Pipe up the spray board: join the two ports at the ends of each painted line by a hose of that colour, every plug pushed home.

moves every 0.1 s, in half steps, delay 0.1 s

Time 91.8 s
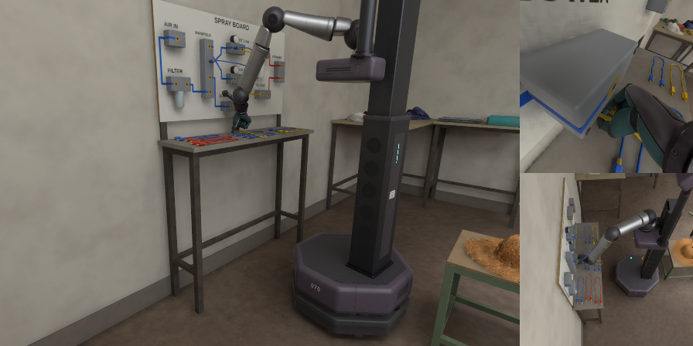C515 R470549658462590520546500589002t518534624i516558625m507545567r490542559l478541554e516427600

R487506481
R485506480
R488506483t498506499m500499500
hold
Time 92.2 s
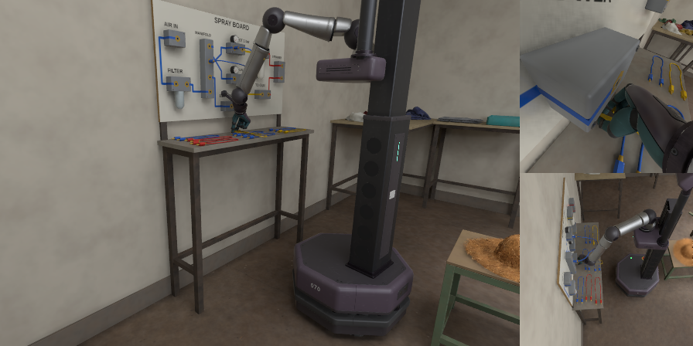C515 R469550657462590521547499588001t517535624i516559625m507545567r490542559l478541554e516428600

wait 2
R501506497t500504499i501494499
R504504499t500501500i500498500
Rt500499500i500501500
R504502499t500496500i500503499
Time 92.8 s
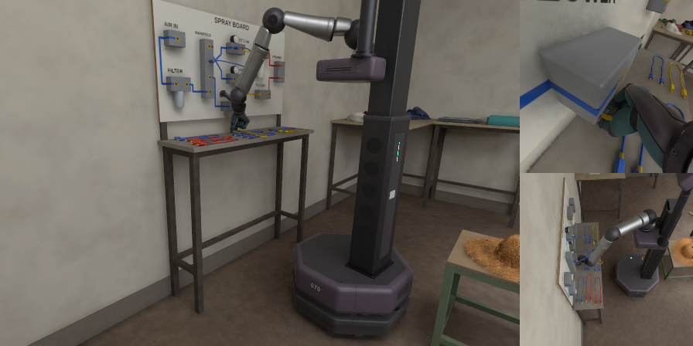C515 R468550655462590521547499588001t517535624i516560626m507544567r490542559l478541554e516428600

R506494498497502499500t500496500i500504500
R508482497498506501500
R515474501501510502500i499502500
R523472505501514504500t499498500m500500502r500500502l500500502
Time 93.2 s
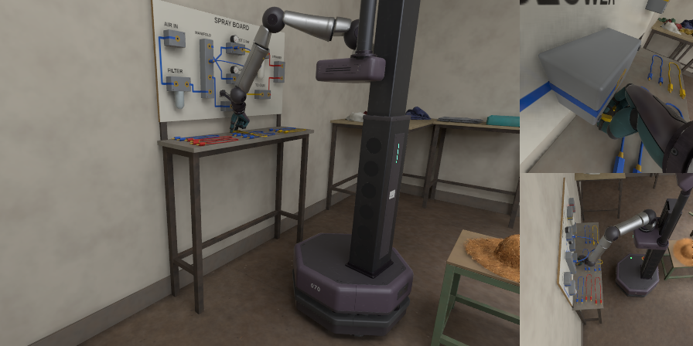C515 R468549655463591521548500587007t517532624i516564626m507544567r490542559l478541554e516427601

R530480515501518504500m500499504r500498503l501498503
R534486526504522505500m500498504r500498504e501494504
R534496531504524505500t499499500m499499503r500498503l500499504e500504506
R531500529504522505500m499500502r500500502
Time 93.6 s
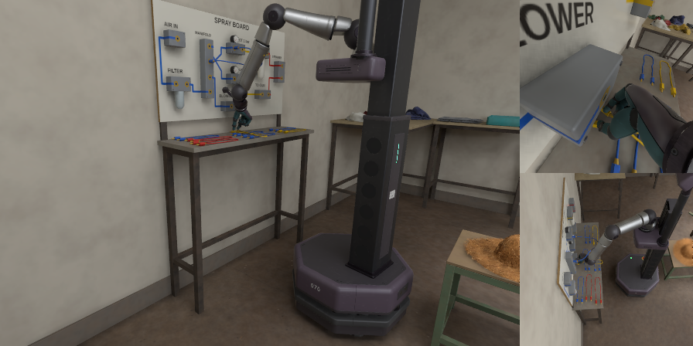C515 R472545658463589525557500582008t516530624i515564625m507542571r490540563l479539557e517424601

Rr500500502l500500502
R512500511m500501502
hold
hold
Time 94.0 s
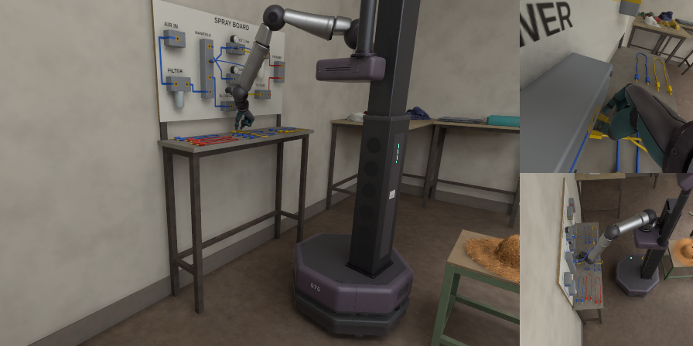C515 R475546661464588529563500578009t515530624i515565625m506542572r490540565l478539559e517425602

R503498501m500501501
Rm500501501
R503500501
R502502506503502501500
R501506510503504503500
R501512510504504505500
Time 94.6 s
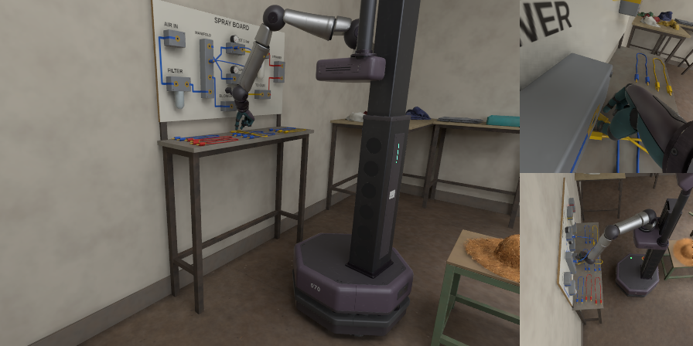C515 R475546661464588530563500577009t515530624i515565625m506544574r490540565l478539559e517425602

R503516508504502505500r500500501
R505518502
R504516501
hold
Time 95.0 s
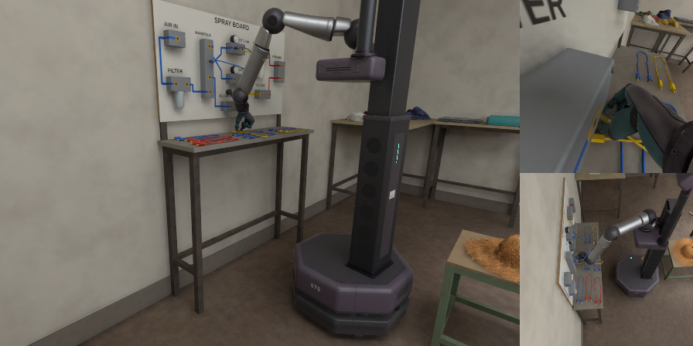C515 R475548663462587532565500576009t515530624i515565625m506544574r490540566l478539559e516428602

hold
R502502499
hold
hold
Rt499504500i500496500
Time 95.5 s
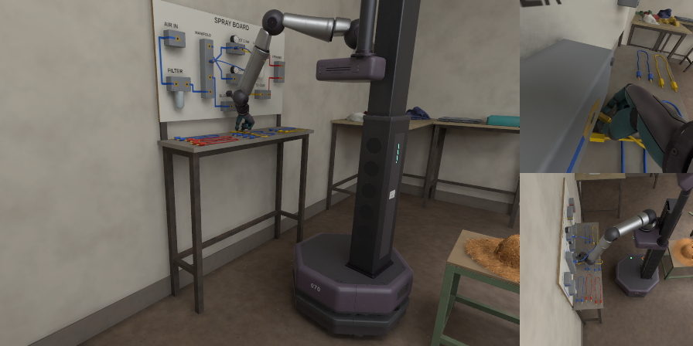C515 R475550663462587532564500576009t515530624i515565625m506544574r490540566l478539559e516429601

hold
Ri501495500
Rt500505500i501495500
Rt499502499i500498499
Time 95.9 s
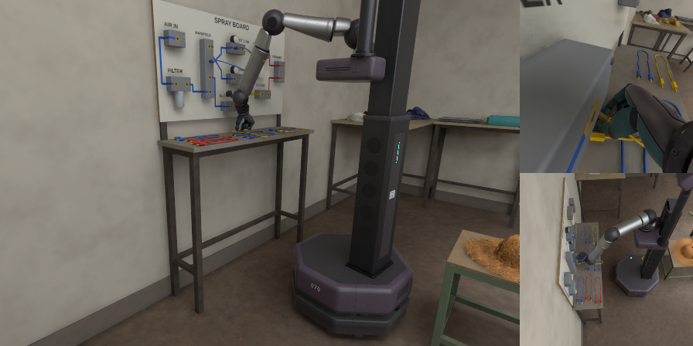C515 R475550663462587532564500577006t516532625i515561626m506544574r490540566l478539559e516429601

Rt500507498i501495498m500500499r500501499l501501499
Rt500511496i501491496m500500497r500500497l501500497
Rt500512497i501490497l501500497
Rt500511497m500500497r500500497l501500497
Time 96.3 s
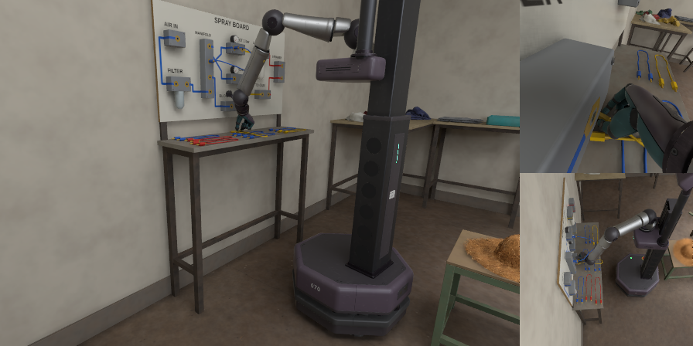C515 R475550663462587532564500576004t516533624i516560625m506544573r490540565l479539558e516429601

Rm500500497r500500497l501500497
Rt500511497i501490497m500500497r500500497
Rm500500497r500500497l500500498
hold
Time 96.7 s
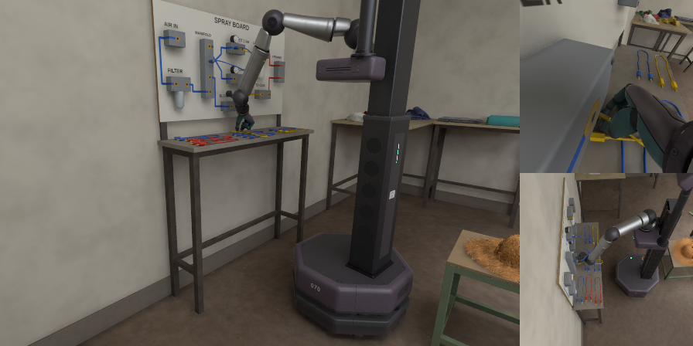C515 R475550663462587532564500576003t516533624i516559625m507544568r490540560l479539554e516429601

Rm500500497r500501497l500501498
hold
Rm500500497
Rm500500497r499501499l500501499
R504496501501500502500
R508490499503500503500
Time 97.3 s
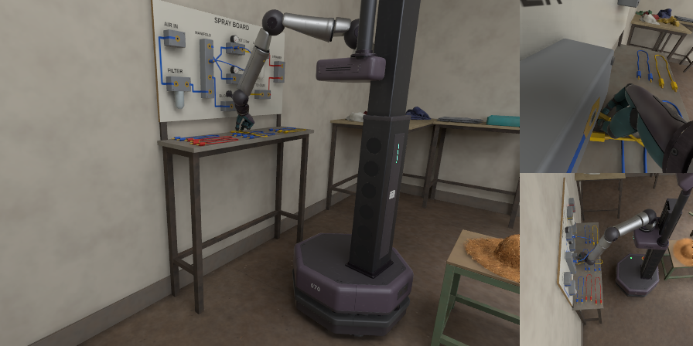C515 R475550663462587532564500576003t516533624i516559625m507544564r490541557l479541552e516429601

R509480495504498505500i502490497m500501499r500501499l500501499
R507470489504494505500t501507498i501494498
R498468475504488505500t500502499i500499499m500500501r500501500l500500501
R484472461504480505500i499500500m500499503r500501501
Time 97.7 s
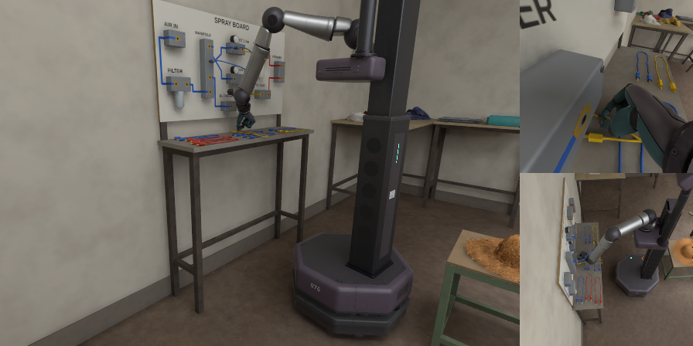C515 R476548662460585533564500577000t516539623i517554624m507545562r490542556l478542551e516427599

R467482448503472503500t499500500i500500501r500500502l501499502e498490437
R451490437503466503500t499499502i499501502m499499510r500498509l501498508e498498437
R441500432500464500500i500500502e498506450
R435506434499466498500t500501501i500497501e498510465
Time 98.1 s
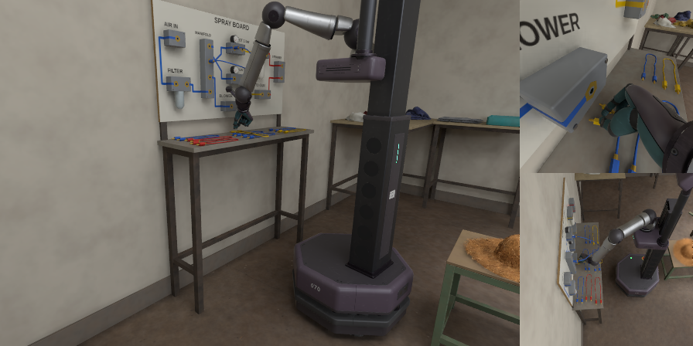C515 R470544654453584528551500586000t515538624i516556625m506543570r490540562l479539556e516425591

R440514442499468496500t500504500i501495499
R454518459499476496500t500505500i501495499
Rt500504499i501494498
Rt501504498i501494498m501500498r500500498l500500498
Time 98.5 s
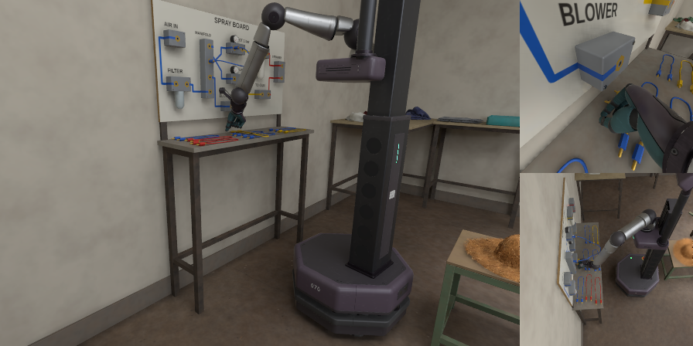C515 R461547645451585520537500593000t515540625i517553626m506543574r490540566l479539560e515427586

R497500497t501504498i501494498m501500497r500500497
R499498498498498501500m500500497r500500497l500500497
Rm500500497r500500497
Rr500501498l500501498
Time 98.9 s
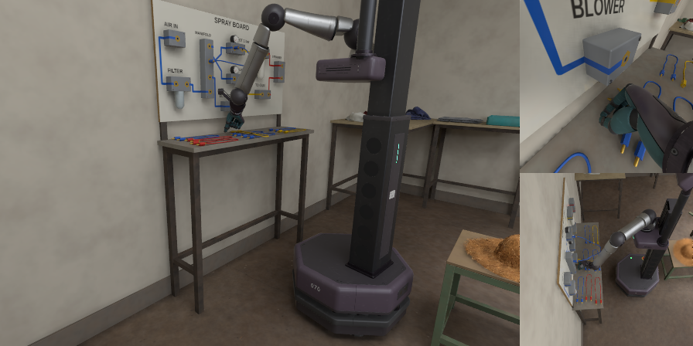C515 R460547644451585518535500594000t515540624i517551625m506543571r490540563l478539557e515428586

R502498499500500500500m500500498
Rr500501499
Rt500504499
hold
R504496501i500496499
R510488503506508500500t500500499i500501500m500500501r500500501l501500501
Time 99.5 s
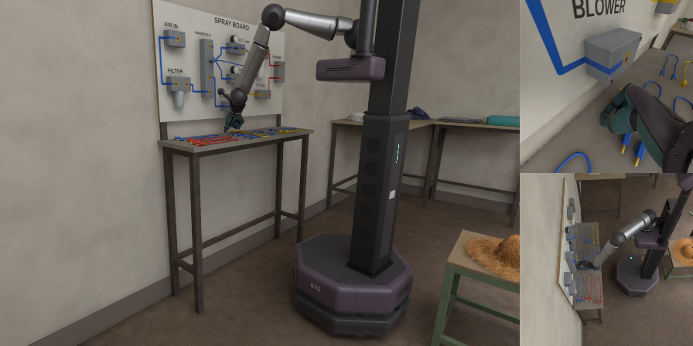C515 R460547644451585518535500594000t515540624i517551625m506544568r490541561l478540555e515428587

R520480510510514499500t500493500i499509501m500500504r500500502l501499503
R536478526509522501500t500489500i499513500m500500506r500501503
R553482543507528502500i498514500r500500502l500499503
R566488562503534503500r500500502
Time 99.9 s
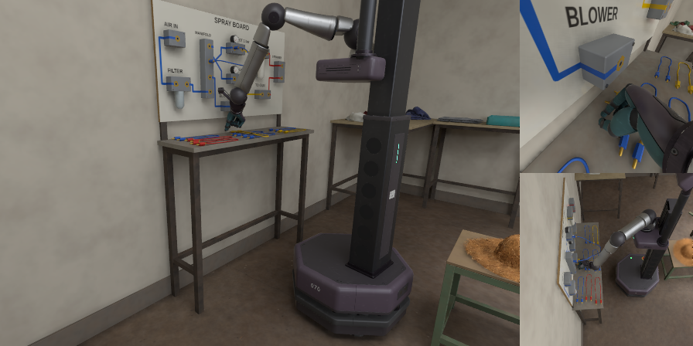C515 R462545646453585524540496592001t515534624i516557627m506543572r490541563l479539558e515427586

R569496571503534501500
R560504570501534502500r500499501e500508544
R547510562500528500500r500499501e500516542
R531516547500522500500e498524532
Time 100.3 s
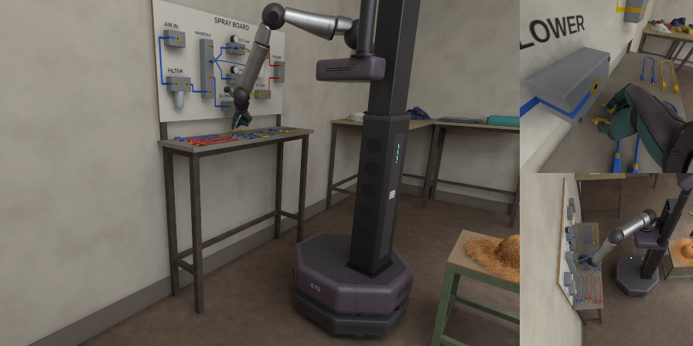C515 R471544655456584533554496584010t515529624i515565626m506544574r490541565l479539559e515426592

R519522531500514500500
R510524518t500501500
R505524509
R503520503
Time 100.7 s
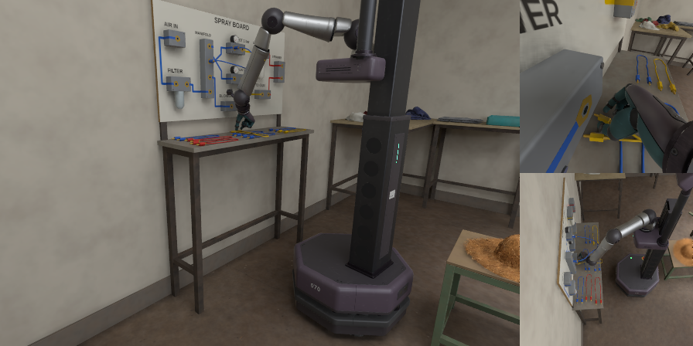C515 R476547662460584537564496577010t515529624i515565626m506544574r490540566l479539560e515430596

R503516501
hold
hold
hold
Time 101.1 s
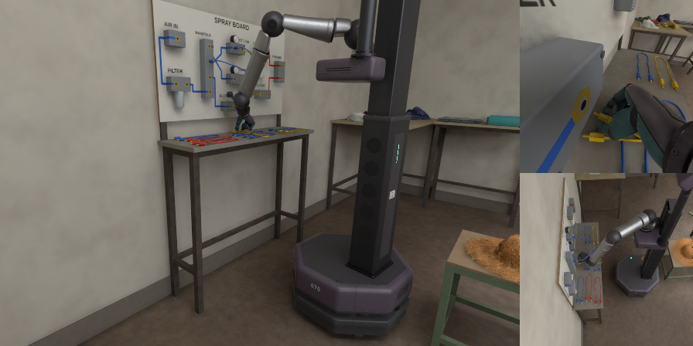C515 R476550663460584538564496577009t516530624i515565626m506544574r490540566l479539560e515432597

Ri500499500
Rt499503500i501495500
R503504501
Ri500495500
Rt498503500i500495500
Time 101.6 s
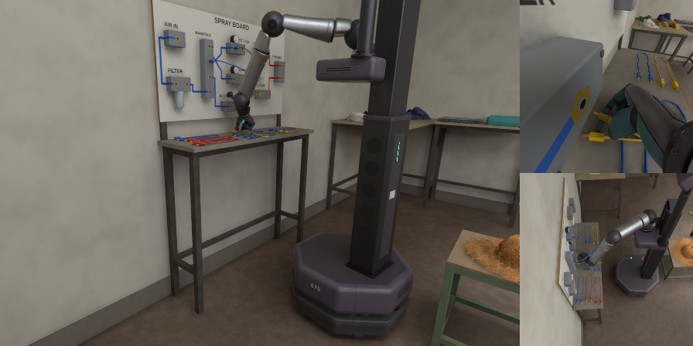C515 R476550663460584537564496577007t517531624i516562626m506544574r490540566l479539560e515432597

Rt498500500i500498499
Rt499508498i502490497m500500498r500500499l500500499
Rt500516494i503483493m500500497r500500497l501500497
Rt500520493i503480492m500500497
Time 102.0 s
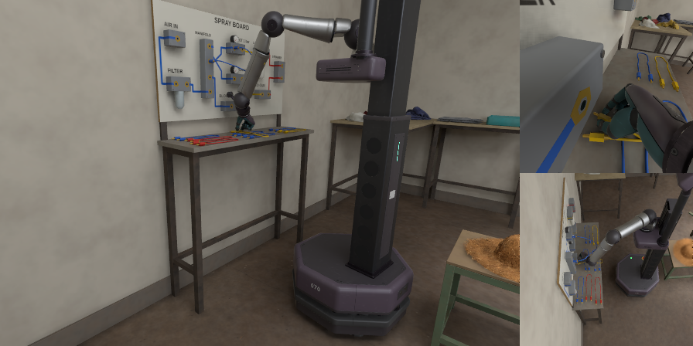C515 R476550663460584538564496577004t517532624i516559625m506544574r490540565l479539559e515432597

Rt500518494i503484494m500500497r500500497l501501497
Rt499512496i502489496m500500497r500500497l501500497
Rt499507498i501495498m500500497l500500498
Rt498506498m500500497r500501499l500501499
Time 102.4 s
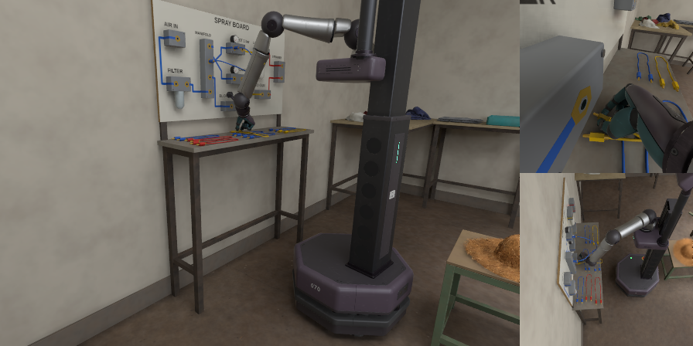C515 R476550663460584538564496577002t517534624i516557625m506544571r490540562l479539556e515432597

hold
Rm500500501l500501501
hold
R504500499
R504498499
R506492498
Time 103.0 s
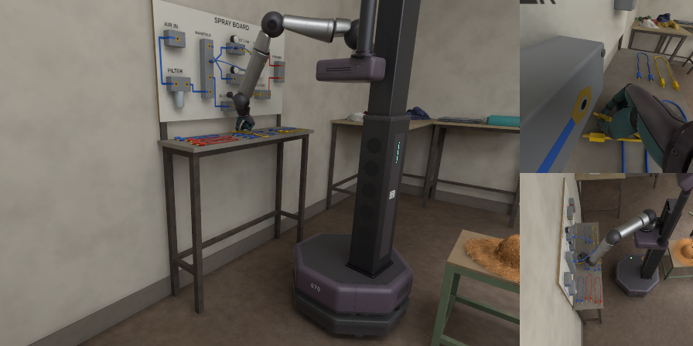C515 R476550663460584538564496577003t517533624i516558625m507544569r490541561l479540555e515432597

R506484498
R505476496t500506499r499500501
R505472496m500500499r499500500
R503474497i500497499m500500498r500500499l500500499
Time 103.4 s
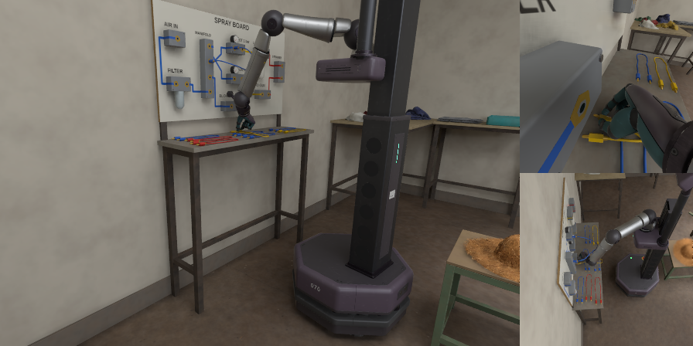C515 R476549663460584538564496577001t515534623i516557625m507544569r490541561l479540555e515430597

Ri500498500r500501498
Rt500502499i501497499m500500498l500500498
Rt499500501i500502502m500500507r500499506l501499505
Rt499500502i499502502
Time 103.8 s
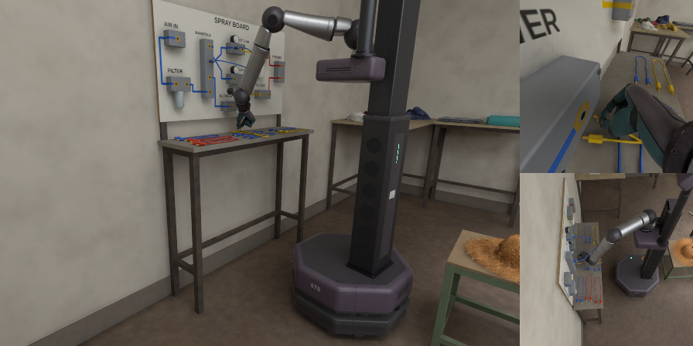C515 R476545662460584538564496577000t516539623i517552623m507544567r490542559l478541554e515428596

Ri499501502
Rt500503501i500497501
Rt500491500i499508500
R503496501495496504500i499510499
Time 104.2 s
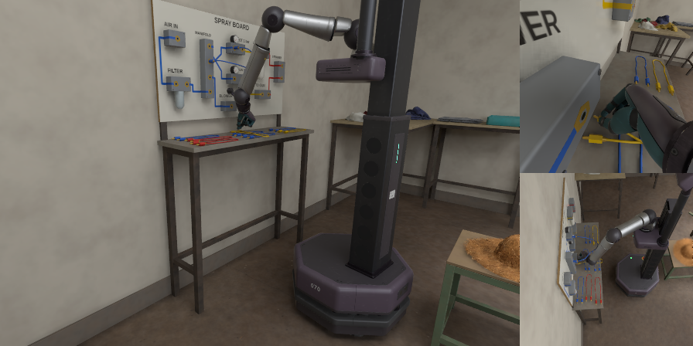C515 R476545662460584538564496577000t515539625i516554626m507544574r490540566l479539560e515428596

R501498502494494506500
R501500504
R503508501
R503516501
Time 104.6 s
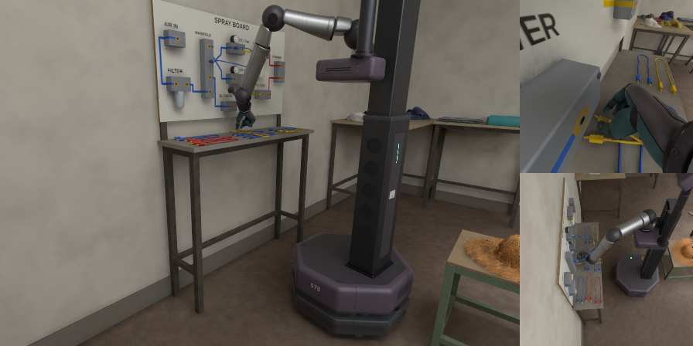C515 R476545662458584535562499578009t515530624i515563625m507544575r490540566l479539560e516426597

R503520501498500501500
R503520501
R506516504
R511510509500502500500
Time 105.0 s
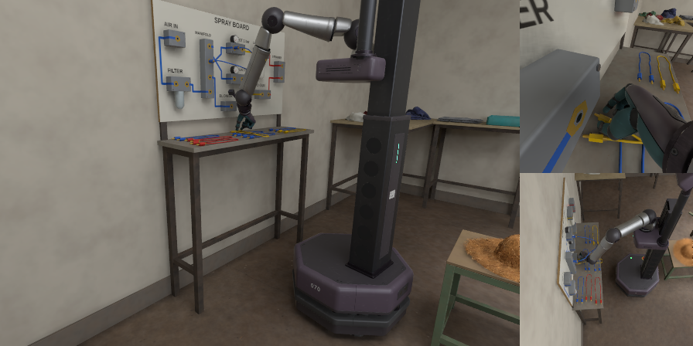C515 R476548663457584534562500578009t515530624i515564625m507544575r490540566l479539560e515429597

R518504517500504500500
R526500525500506500500
R531500529e501500510
R531498529500504500500e500502506
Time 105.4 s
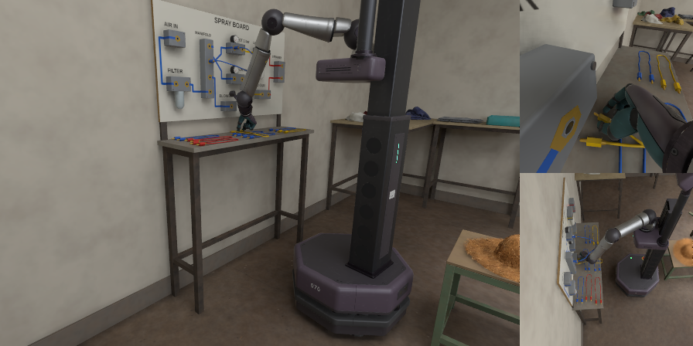C515 R478549665458584534563500577009t515529624i515564625m507544575r490540566l479539560e515430599

R527494523
R518486511
R511474496500498500500
R509462484500496500500
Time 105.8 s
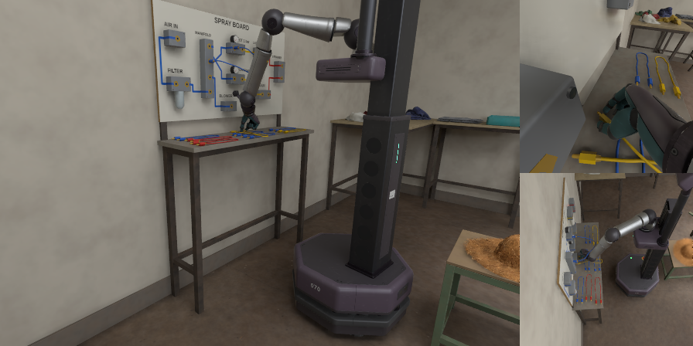C515 R482549669458584535565500576009t515529624i515564625m507544575r490540566l479539560e516429599

R509460478500494500500
R507470483500494500500
hold
hold
